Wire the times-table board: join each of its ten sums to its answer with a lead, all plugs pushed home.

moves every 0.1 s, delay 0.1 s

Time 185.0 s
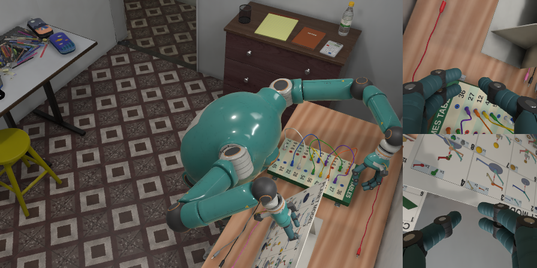C547 R576780412550586497499504600021t500480645i512518646m488519647e487773420 L657809479469593481406472517022t500520645i512481646m488481646e668762565

hold
hold
hold
hold
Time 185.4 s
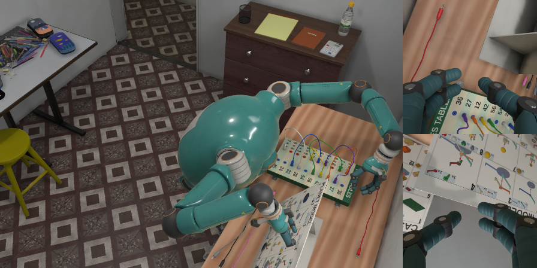C547 R574780409550586497499504600021t500480645i512518646m488519647e485773416 L655809475469593481406472517022t500520645i512481646m488481646e666761562

hold
hold
hold
hold
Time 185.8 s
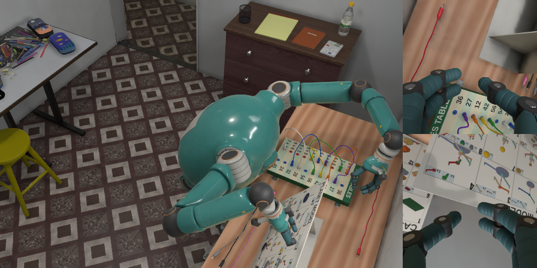C547 R574780409550586497499504600021t500480645i512518646m488519647e485773416 L655809476469593481406472517022t500520645i512481646m488481646e666761562

hold
L501506493494503498500
L503512485487507496500
L506513473479511493500
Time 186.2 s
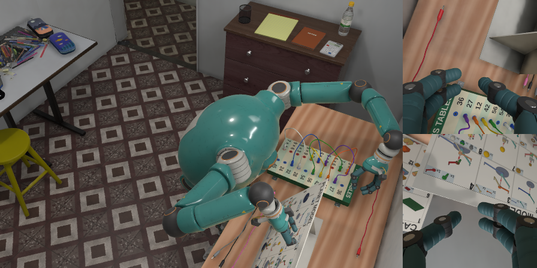C547 R574780409550586497499504600021t500480645i512518646m488519647e485773416 L655810474469593478406474520022t500520645i512481646m488481646e667762562

L509513462472513491500
L510515457470514489500
L509521459470513487500
L508533467471511485500
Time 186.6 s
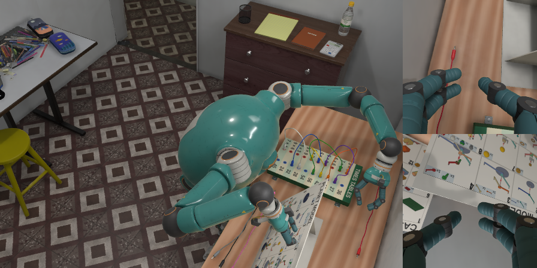C547 R574780409550586497499504600021t500480645i512518646m488519647e485773416 L658816459474583450410497543022t500520645i512481646m488481646e669773563

L505545476472510484500e504545511
L503553484475509485500e501549512
L501556490479507487500e497551510
L499544493487503492500
